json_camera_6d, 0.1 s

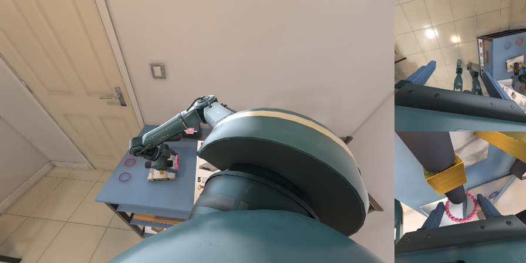R -110 153 649, 56 46 69, -4 -82 57, 77. L -539 122 78, 0 77 64, 51 -55 66, 110. Base. Head -59 40. Camera 644, 0 -77 -64
{"right": {"position": [-0.110, 0.153, 0.649], "rotation": [-0.830, 0.343, 0.440, -0.038, -0.821, 0.570], "gripper": 0.077}, "left": {"position": [-0.539, 0.122, 0.078], "rotation": [-0.860, -0.326, 0.393, 0.511, -0.547, 0.663], "gripper": 0.110}, "base": [0.000, 0.000, 0.000], "head": [-1.034, 0.691]}

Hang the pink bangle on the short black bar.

{"right": {"position": [-0.113, 0.160, 0.658], "rotation": [-0.827, 0.366, 0.426, -0.064, -0.815, 0.576], "gripper": 0.068}, "left": {"position": [-0.539, 0.122, 0.078], "rotation": [-0.860, -0.326, 0.393, 0.511, -0.547, 0.663], "gripper": 0.110}, "base": [0.000, 0.000, 0.000], "head": [-1.031, 0.691]}
